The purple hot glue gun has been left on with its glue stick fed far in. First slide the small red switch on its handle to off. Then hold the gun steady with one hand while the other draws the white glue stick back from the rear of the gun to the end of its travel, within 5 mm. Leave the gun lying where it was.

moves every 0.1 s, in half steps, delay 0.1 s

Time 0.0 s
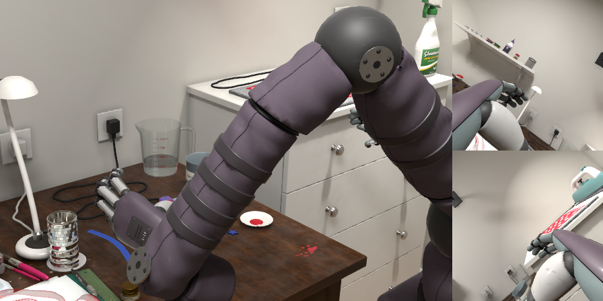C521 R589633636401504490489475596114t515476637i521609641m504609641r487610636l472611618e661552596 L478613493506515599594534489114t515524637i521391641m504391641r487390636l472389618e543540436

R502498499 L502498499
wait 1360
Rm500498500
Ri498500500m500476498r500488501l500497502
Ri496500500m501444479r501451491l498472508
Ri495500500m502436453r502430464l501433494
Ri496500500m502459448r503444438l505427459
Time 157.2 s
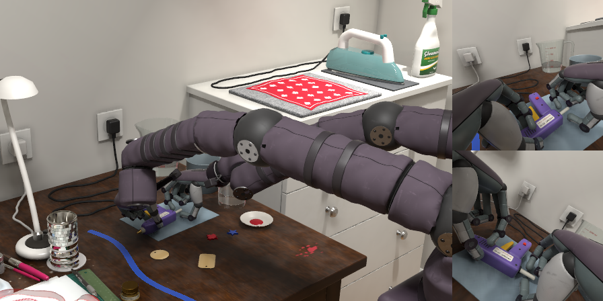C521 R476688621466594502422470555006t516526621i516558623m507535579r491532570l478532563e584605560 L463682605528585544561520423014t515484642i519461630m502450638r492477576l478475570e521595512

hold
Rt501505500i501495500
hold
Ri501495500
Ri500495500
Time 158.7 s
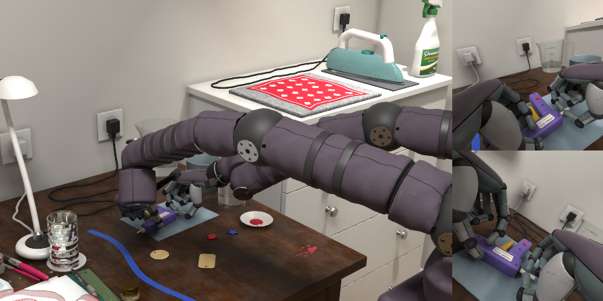C521 R476689621466594502422471555000t517535620i518550622m507535576r491532567l478532560e584605560 L463682605528585544561520423014t515484642i519461630m502450638r492477576l478475570e521595512

Rm500500496l500501497
Rm500500496r500501497l500501497
Rm500500496r500501497l500501497
hold
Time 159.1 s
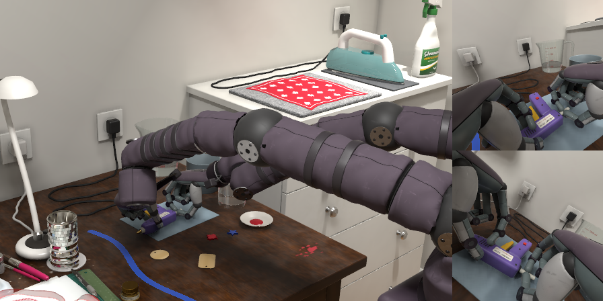C521 R476689621466594502422470555000t517535621i518550622m507535571r491534563l478533556e584605560 L463682605528585544561520423014t515484642i519461630m502450638r492477576l478475570e521595512

Rm500501497r500501497l500501497
R500500500500502500500
R504502502497514502500m500501498r500501498l499501498
R505502504493528504500m500502498r500502498l499501499 L507542493
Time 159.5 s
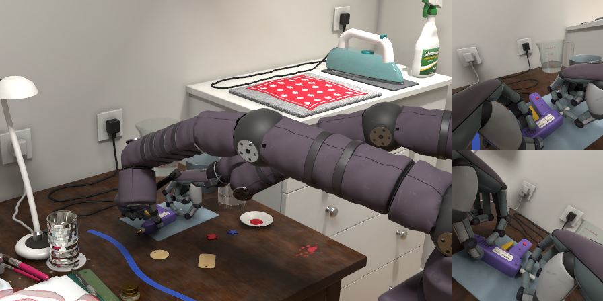C521 R476689621466594502422470555000t517535621i518550622m507536567r491535559l478534553e584605560 L463682605528585544561520423014t515484642i519461630m502450638r492477576l478475570e521595512

R506502506492540505500 L506542491
R507500507492546505500 L505542490
R508500509492550505500
R508500509492550505500 L504542488
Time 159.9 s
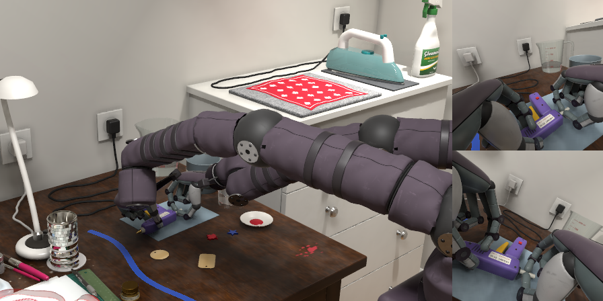C521 R476689621464593505435471570000t517535621i518550622m507538565r491537557l477535552e581609551 L463682605529585544561520423014t515484642i519461630m502449638r492477576l478475570e521595512

R509500511490550506500 L503542486
R510500513491550508500t503519490i503482489
R511500514491550508500 L502542485
R512500516493550507500
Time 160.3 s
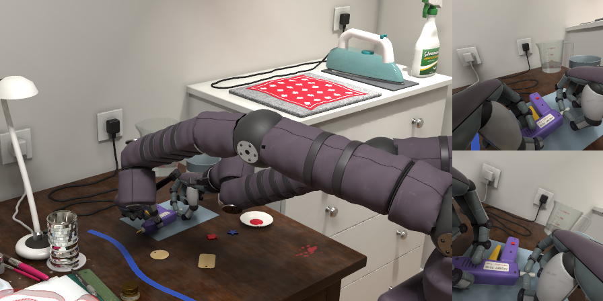C521 R476688621462592509456474586000t515534621i518549622m507538565r491537557l477535552e580618543 L463682605529585544561520423014t515484642i519461630m502449638r492477576l478475570e521595512

R513500518493538504500 L501542483
R515502521
R518502524 L500542481
R520502525
